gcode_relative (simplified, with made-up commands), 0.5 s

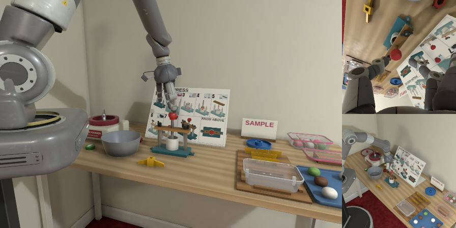R 475 331 209, 20 0 -98, 6 100 1, 50, tips 0 -38 176, 30 124 157, 0 36 178, -30 124 157. Base. Camera 252 -490 355, 25 94 -21, 97 -26 1

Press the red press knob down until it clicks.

G91 G1 X3.3 Y30.0 Z-3.4 A-0.6 B6.0 C0.2 S50.7
